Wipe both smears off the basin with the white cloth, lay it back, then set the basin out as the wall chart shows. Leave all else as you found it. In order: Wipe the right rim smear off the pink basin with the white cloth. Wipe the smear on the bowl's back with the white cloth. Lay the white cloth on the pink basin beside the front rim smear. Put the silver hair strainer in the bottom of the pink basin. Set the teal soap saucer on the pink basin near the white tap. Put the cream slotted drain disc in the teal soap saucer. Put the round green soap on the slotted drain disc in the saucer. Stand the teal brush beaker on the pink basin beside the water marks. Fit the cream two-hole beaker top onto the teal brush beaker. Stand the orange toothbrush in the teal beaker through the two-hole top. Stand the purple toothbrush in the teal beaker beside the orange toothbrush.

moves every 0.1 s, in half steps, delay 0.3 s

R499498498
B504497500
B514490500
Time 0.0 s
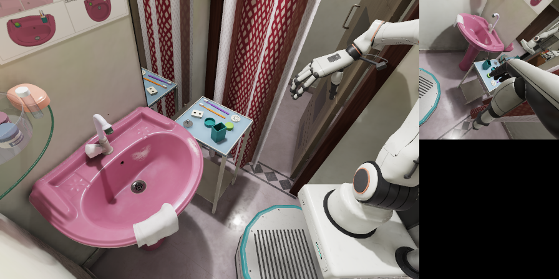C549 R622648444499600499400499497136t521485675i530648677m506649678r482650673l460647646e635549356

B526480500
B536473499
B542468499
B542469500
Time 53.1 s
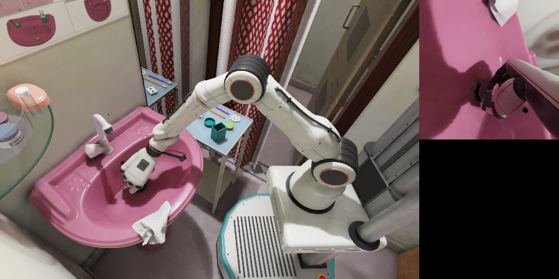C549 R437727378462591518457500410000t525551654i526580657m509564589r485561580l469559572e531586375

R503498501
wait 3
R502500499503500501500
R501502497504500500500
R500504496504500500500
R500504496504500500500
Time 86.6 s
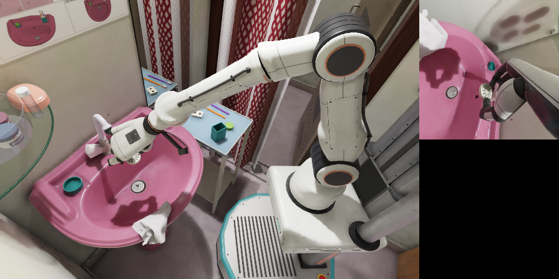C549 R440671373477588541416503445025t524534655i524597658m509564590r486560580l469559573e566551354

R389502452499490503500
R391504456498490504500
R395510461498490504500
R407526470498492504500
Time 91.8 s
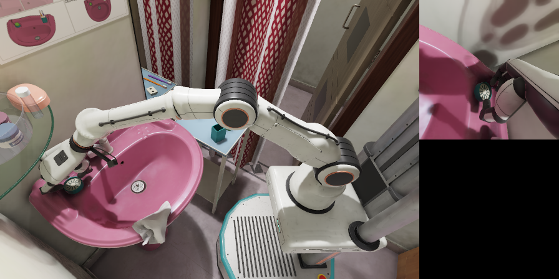C549 R390688357478595522426498433030t523531655i523602657m509562605r486557592l470557583e523591357

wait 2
R504480500
R505456497502500499500l501500500
R507438496
R509438495
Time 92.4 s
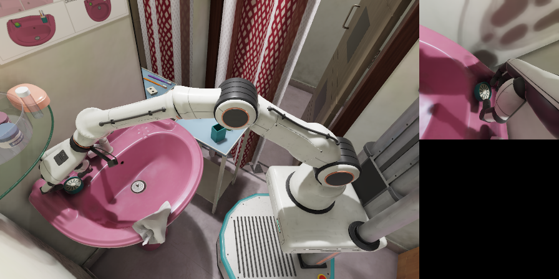C549 R391688357478595522426498433030t523531655i523602657m509562605r486557594l469556585e523591357

R507454496
R503480498
hold
hold
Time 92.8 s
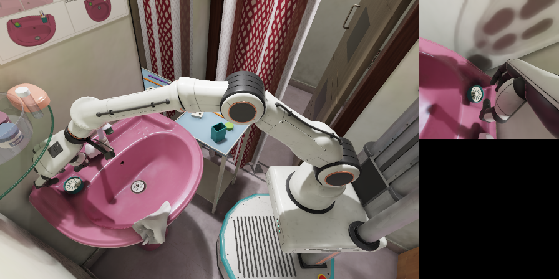C549 R392675356478595522426498433030t523531655i523602657m509562605r486557594l470556585e526586356

hold
Rt500499503i499503504
Rt501490513i498514515
Rt502472521i498531520
Rt500462516i500533513
Rt500467505i501524503
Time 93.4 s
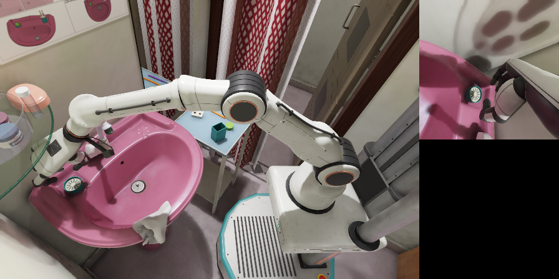C549 R392675356478595522426499433031t523531656i523603659m509562605r486557594l470556585e526585356

Rt498483498i501512498
Rt498494498i500506498
Rt498498499
hold
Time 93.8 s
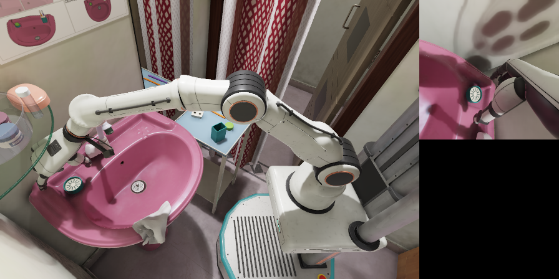C549 R392675356478595522426499433090t523491677i521642678m509562605r486557594l470556585e526585356

hold
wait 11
R523498507t500511502i500487502
R543496514503498498500t500517502i500482502
R565494522504496495500t500516501i500483501
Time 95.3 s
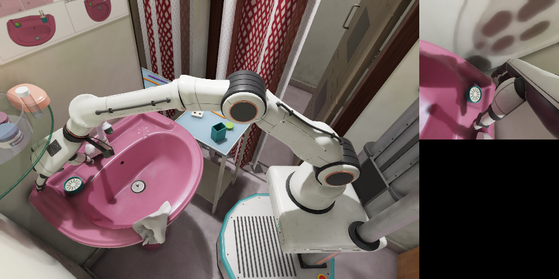C549 R392675356478595522426499433099t521485675i521648676m509562605r486557594l470556585e526585356

R579494527503496493500t500511500i500487500
R594496532505496492500t500510499i500487500
R605496535506494491500t500512500i500487500
R612496538505492490500t500512500i500487500
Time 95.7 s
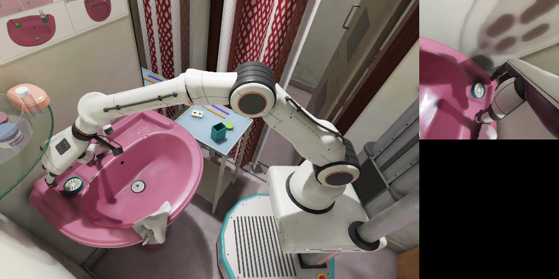C549 R400674358479595524427501432074t521501677i521630678m509562605r486557594l470556585e532578357

R613498539505492490500t500511500i500495500
R615500543504492491500t500510500i500495500
R613500544504492491500t500501500r500501499
R611502548502490492500t500503500i500491500m500500497r500501497l500500497
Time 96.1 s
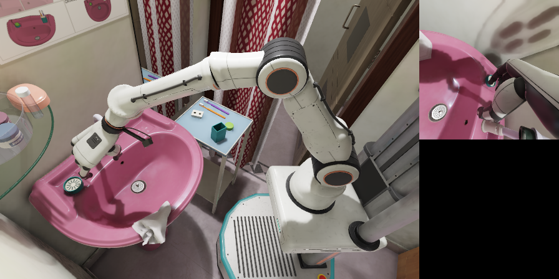C549 R422674365482595527430506429051t521515677i521613678m509562605r486557594l470556585e545565358

R610504550500490493500i500499500m500500501r501500500l500499500
R609508556500490493500t500504500i500498500m500500501r500500501l500500501
R605510558500490496500t500502500i500503500
R606512562497488499500
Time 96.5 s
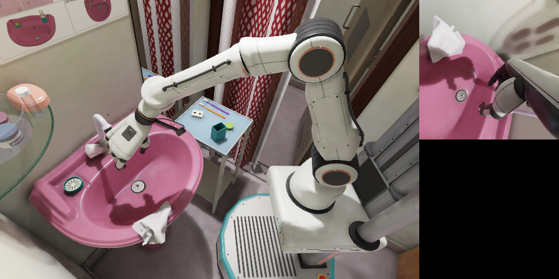C549 R446674375484595528435511425041t522522677i521606678m509562604r486557593l470556584e559555360

R603514566497488502500
R604516571498490504500
R601518570499492505500
R601520570499492510500
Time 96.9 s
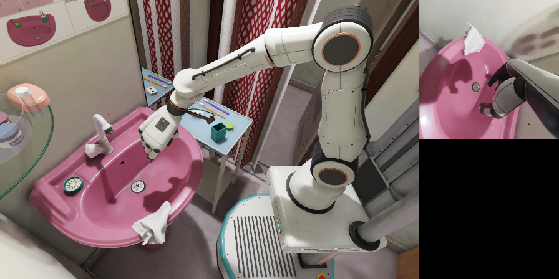C549 R469676387482595526442511419038t521525677i521607678m509562605r486557594l469556585e571550362

R602522572500492512500
R598522574502494515500
R597524572503496517500
R599526571504496519500
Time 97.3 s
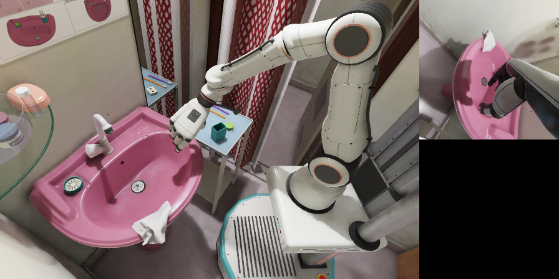C549 R491680401473594522447505415038t521525677i521608678m509562605r486557594l469556585e580549366

R597528572507498519500
R597528575510500520500
R596530573510502520500
R595530571512504521500
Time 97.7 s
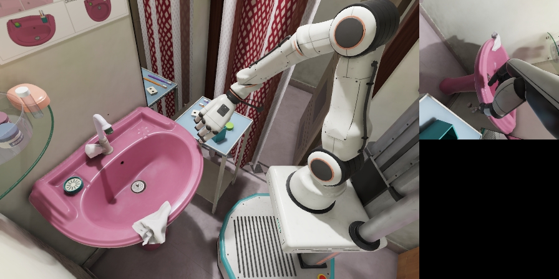C549 R511685417458588522451498413038t521525677i521608678m509562605r486557594l469556585e585550374

R597532572515506521500
R597532572518506522500
R594534570520508521500
R581538563519510516500
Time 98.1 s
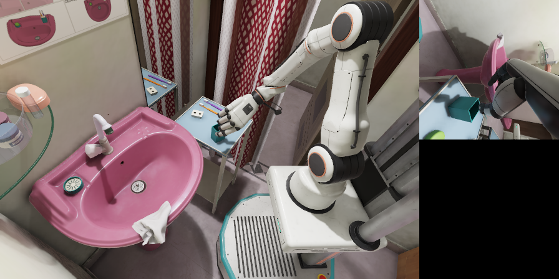C549 R531690432443577528451495413038t521525677i521608678m509562605r486557594l469556585e593554388

R565546557517508513500
R532550541511506507500
R504548526507504503500
R494530513
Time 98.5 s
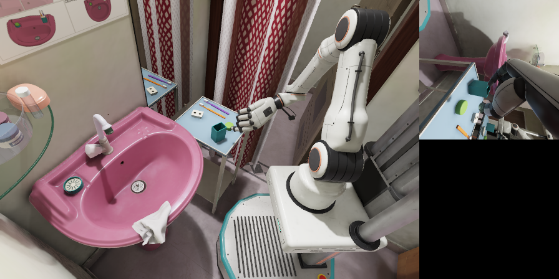C549 R551697448433562540447497415038t521525677i521608678m509562605r486557594l469556585e605563403

hold
R499500498
hold
hold
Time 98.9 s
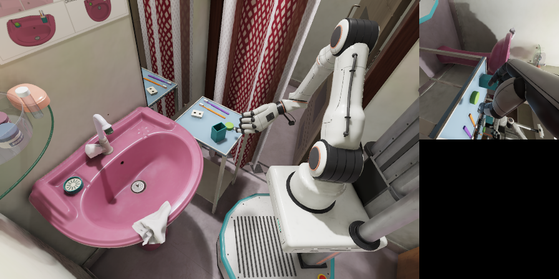C549 R554706454430556544446499416038t521525677i521608678m509562605r486557594l469556585e609572412

hold
hold
R499500498
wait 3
R485514509
R472528519499500498500
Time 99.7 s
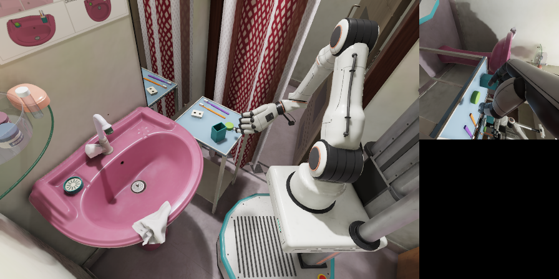C549 R554706454431557545445500416038t521525677i521608678m509562605r486557594l469556585e609572412

R463536524
R465534523
R471528518
R479520512
R489510505
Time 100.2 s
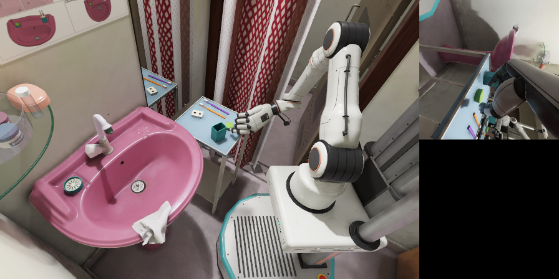C549 R549711458432558544445500416038t521525677i521608678m509562605r486557594l469556585e606576416

hold
hold
hold
hold
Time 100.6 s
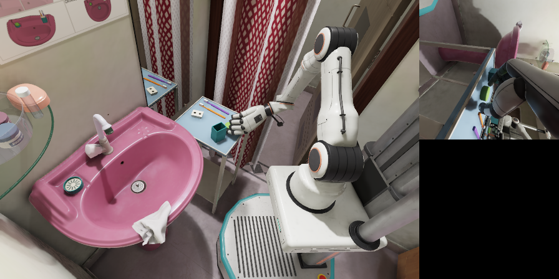C549 R544716461432558544445500416038t521525677i521608678m509562605r486557594l469556585e603581420

Rt500505500i500495500
hold
Rt500505500i500495500
Rt500504500i500495500
Rt500504500i500495500
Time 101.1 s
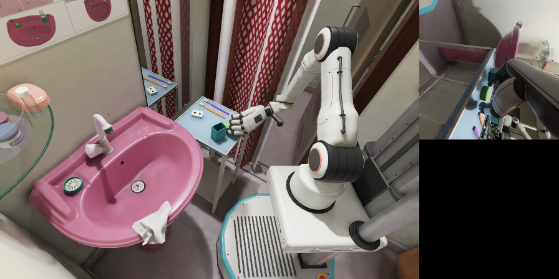C549 R544716461432558545445500416034t522528677i521605678m509562605r486557594l469556585e603581420

Rt500504500i500495500
Rt500504500i500495500
Rt500504500i499500500
Rt500503499i500497499
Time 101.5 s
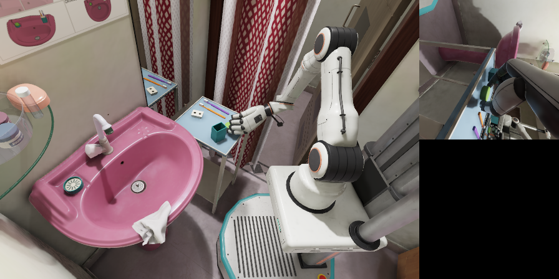C549 R544716461432558545445500416026t521533677i522599678m509562605r486557594l469556585e603581420

Rt501507498i501492498m500500496r500500496l501500497
Rt501510498i502488498l501501496
Ri501489498m500500495r500500496
Ri501489498m500500495r500500496l501501496
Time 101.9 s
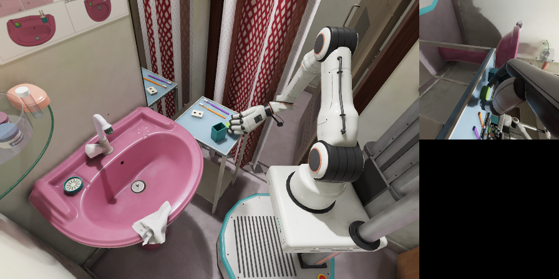C549 R544716461432558545445500416024t521535677i521598678m509562605r486557593l469556585e603581420

Rt500510498r500500496
Rm500500496r500501496l501501497
Rm500500496r500501496l500501497
hold
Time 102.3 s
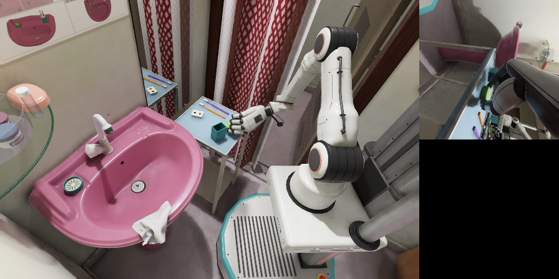C549 R544716461432558545445500416023t522536676i522597678m509562598r486557587l470557579e603581420

R499488498m500500496r500501496l500501497
R501472497
R502450496m500501497r499501497l500501497
R503430493m500502498r499502498
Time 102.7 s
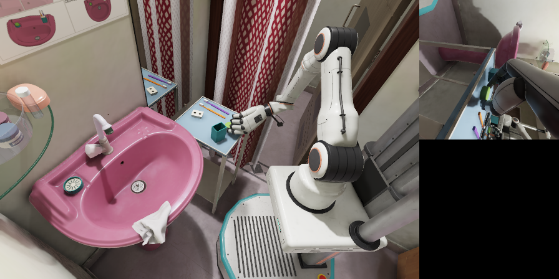C549 R544716461432558545445500416023t521536676i522597678m509562594r486558583l469558575e603581420

R490418483500498500500
R464414468
R439414457500496500500
R425418450501494502500
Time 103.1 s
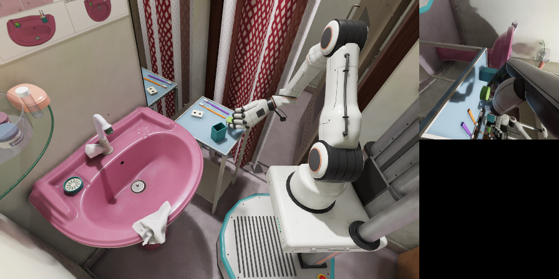C549 R545704461432558545445500417024t521536676i522597678m509564590r486560579l469559572e603574414

R420426445499494503500
R417430440499494503500
R413438438499494503500
R411446434499494503500
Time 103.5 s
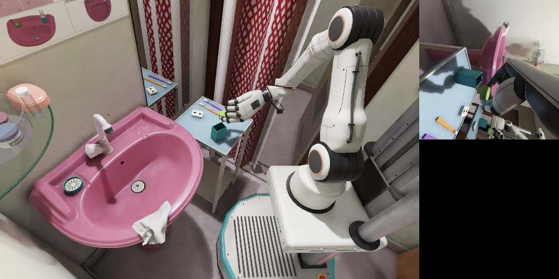C549 R532686451431558543447501415024t521536676i522597678m509564589r486560579l469559572e597560398

R409458431499494503500
R408468429500492504500
R404478427500492504500
R403486425499494503500
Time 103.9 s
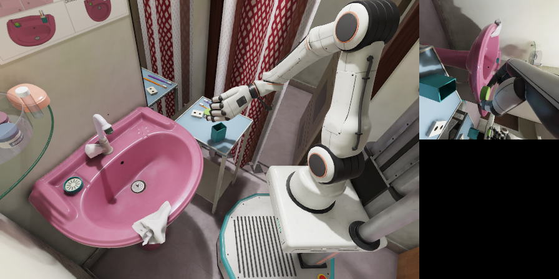C549 R512674438430559541449501414024t521536676i522597678m509564589r486560579l469559572e591552382

R405492424499494503500
R405494424499492503500
R405496424499492503500
R402496424499492503500
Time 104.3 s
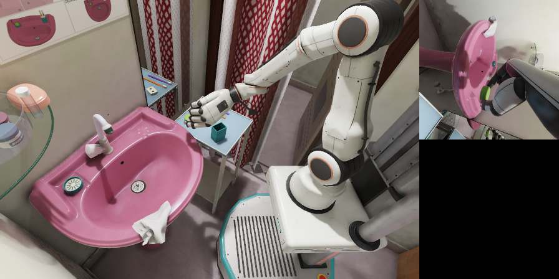C549 R492670422429559539452501412024t521536676i522597678m509564589r486560579l469559572e586549373

R405496424499492503500
R405496424499492503500
R405496424
R404496427499494503500
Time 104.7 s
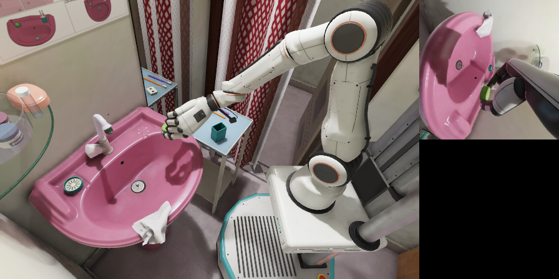C549 R470669406427559536456501410024t521536676i522597678m509564589r486560579l469559572e580549368

R403498425499492503500
R404498427498492504500
R404500427498492504500
R404502427499492503500
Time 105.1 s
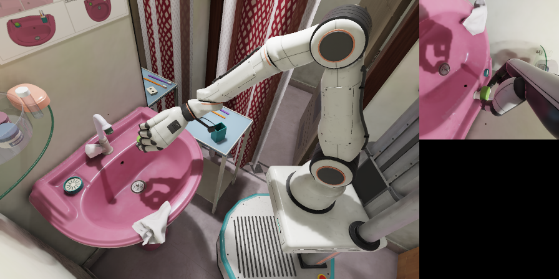C549 R449668390426559533460501409024t521536676i522597678m509564589r486560579l469559572e571551366

R403500425499494503500
R404498427499494503500
R404498427499494503500
R404496430499494503500
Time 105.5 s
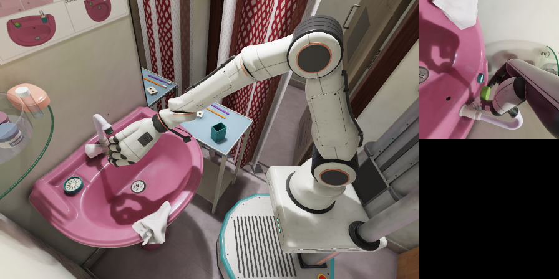C549 R428669374425559530464500407024t521536676i522597678m509564589r486560579l469559572e559556363

R410504436499494503500
R421524450499494503500
R442540470
R462548488
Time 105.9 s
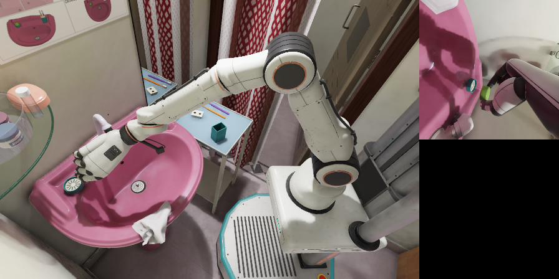C549 R406668359424559527467500406024t521536676i522597678m509564589r486560579l469559572e546564359

R484540500
R495522503
hold
hold
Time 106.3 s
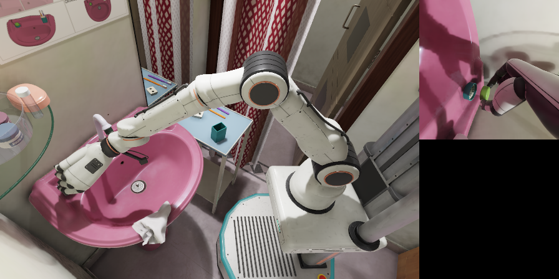C549 R395677353423559526468500405024t521536676i522597678m509564589r486560579l469559572e536573357

hold
hold
hold
R502498503
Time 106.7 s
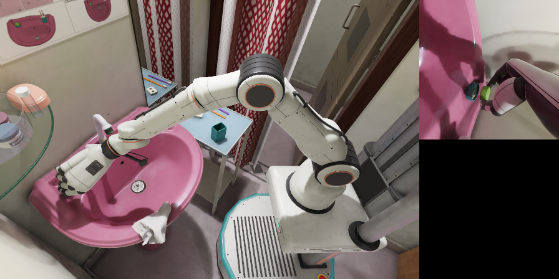C549 R395678353422558525469500405024t521536676i522597678m509564589r486560579l469559572e534575358

hold
hold
hold
R503498501
R505500501
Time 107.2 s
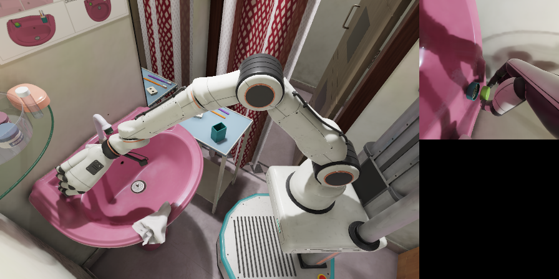C549 R395678354422558525469500405024t521536676i522597678m509564589r486560579l469559572e534576358

R507502503
R507504503501500497500
R507506503
R504506502
R503508501
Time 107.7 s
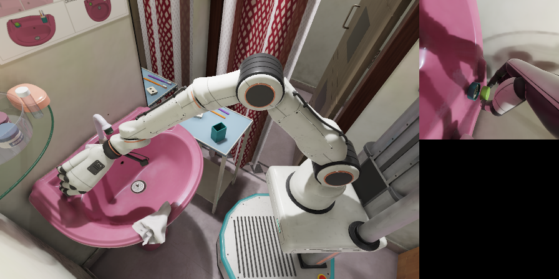C549 R395679354423558525469500405024t521536676i522597678m509564589r486560579l469559572e534575358

R502508499
R502510499
R503510501
R503510501
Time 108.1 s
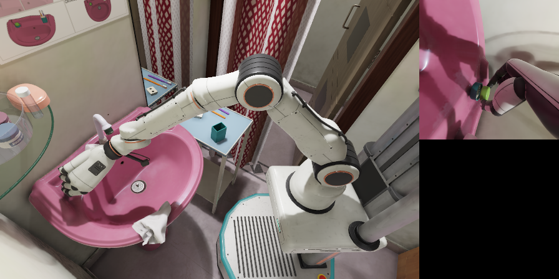C549 R396681355423559525469500405024t521536676i522597678m509564589r486560579l469559572e533576358

R503508501
R500508500
R500508500
R503510501
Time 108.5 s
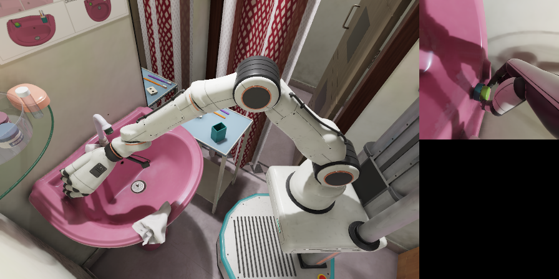C549 R396684355423559525469500405024t521536676i522597678m509564589r486560579l469559572e532577358

R503510501
R503496501
hold
hold
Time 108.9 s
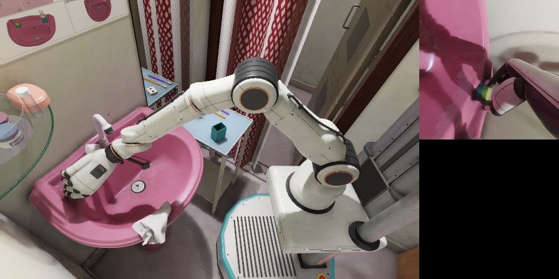C549 R396685355423559525469500405024t521536676i521597678m509564589r486560579l469559572e532578358

hold
R502498499
hold
Rt501505499i501495499
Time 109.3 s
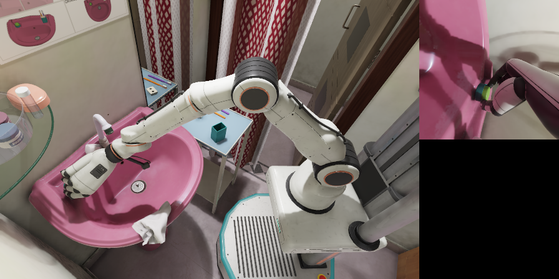C549 R396685355423559525469500405024t521536676i522597678m509564589r486560579l469559572e532578358

Rt500501500i500500501
Rt500499500i500501500
R503498501t500498500i500501500
Rt500498500i500502499
Rt500497500i500503500
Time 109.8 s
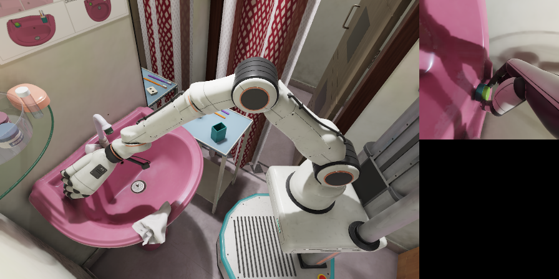C549 R396685354423559525469500405025t521535676i522598678m509564589r486560579l469559572e532578358

Rt500495500i500506500m500498506r500500504l501498504
Rm500499508r500498505l500498504
Rm500500508r500498510l501497508
Rm499500508r500498507l500499505
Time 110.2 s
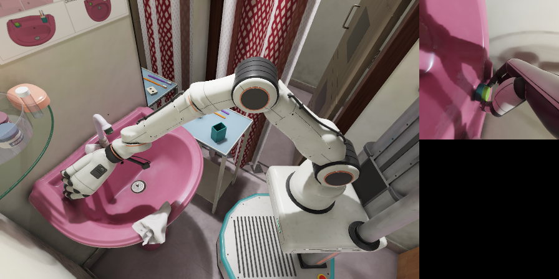C549 R396685355423559525469500405030t521532677i521601678m509564590r486560580l469559572e532578358

Rm499499507r500500505l501500504
Rm500500503r500500503l501500502
Rm500500502r500500503l501500502
Ri500499500m500500502l500500502
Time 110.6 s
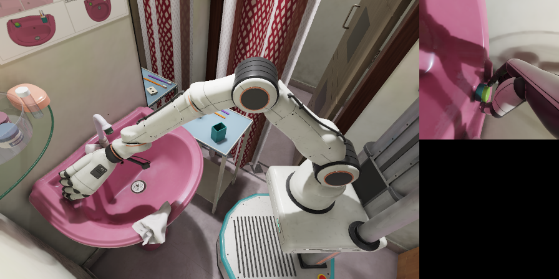C549 R396685355423559525469500405034t521528676i521605678m509563601r486557590l469556580e532578358

Rr500500502l500500502
hold
Rl501499501
R502496499
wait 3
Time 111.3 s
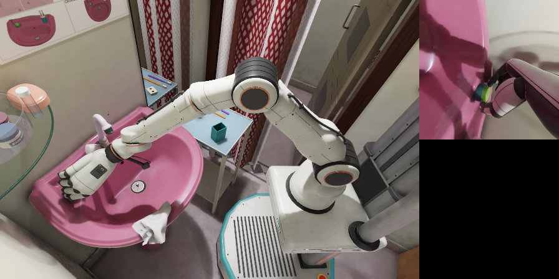C549 R396685355423559525469500405034t521528677i522605678m509562605r486558594l469556584e532578358

R515482498t501494500i500505500
R528464497t501489500i500510500
R543448497498502501500t500491500
R559448504
R575466527498506497500
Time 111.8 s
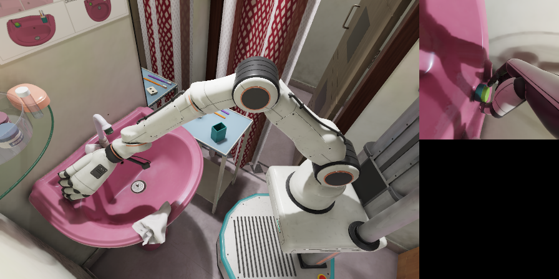C549 R397684354423559525469500405036t521527677i522606678m509562605r486557594l470555584e533577358

R589490551497512495500
R597504563496514493500
R598504565496516493500
R598504565496516493500
